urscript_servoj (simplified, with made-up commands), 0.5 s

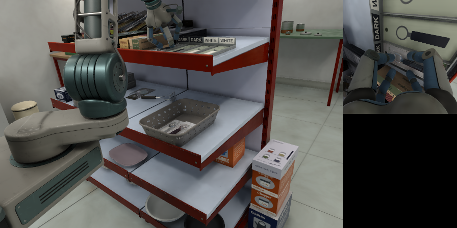R joints 53 -69 15 85 13 50 -128, 671 -50 373, 51 -1 -86, -56 75 -35, 51, tips 0 -31 156, 38 0 157, 0 39 158, -28 0 155. Torso joints 579. Camera -245 -553 511, 79 45 -41, 46 -88 -8
servoj([0.9300, -1.2007, 0.2563, 1.4876, 0.2339, 0.8668, -2.2350])
rq_move(174)
set_thumb([0.000, -0.031, 0.156])
set_index([0.038, 0.000, 0.157])
set_middle([0.000, 0.039, 0.158])
set_ring([-0.028, 0.000, 0.155])
set_torso([0.579])

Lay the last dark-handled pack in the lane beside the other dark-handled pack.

servoj([0.9355, -1.2377, 0.1713, 1.5317, 0.2784, 0.9066, -2.2411])
rq_move(136)
set_thumb([0.000, -0.047, 0.157])
set_index([0.048, 0.000, 0.157])
set_middle([0.000, 0.048, 0.157])
set_ring([-0.047, 0.000, 0.157])
